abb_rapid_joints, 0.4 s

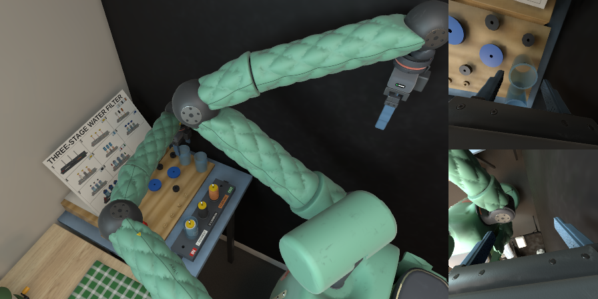R joints 124 -12 23 125 13 110 27, 102 -365 1523, 0 0 -100, 0 -100 0, 110. L joints 97 -10 -99 66 -80 83 -102, 769 -359 994, 1 0 -100, 6 -100 0, 70. Torso joints 651. Base. Camera 133 316 2059, 34 -54 -77, -86 -51 -2
T_ROB_R: MoveAbsJ [124.2,-11.6,22.7,125.2,13.4,110.3,26.9], vmax, fine, tool0;
T_ROB_R: g_MoveTo 110.0;
T_ROB_L: MoveAbsJ [97.1,-9.9,-99.1,66.2,-80.1,83.1,-101.7], vmax, fine, tool0;
T_ROB_L: g_MoveTo 70.0;
Set_torso [651.0];
Set_base [0.0,0.0,0.0];

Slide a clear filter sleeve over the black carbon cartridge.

T_ROB_L: MoveAbsJ [95.2,-10.0,-100.5,66.1,-81.4,81.4,-101.6], vmax, fine, tool0;
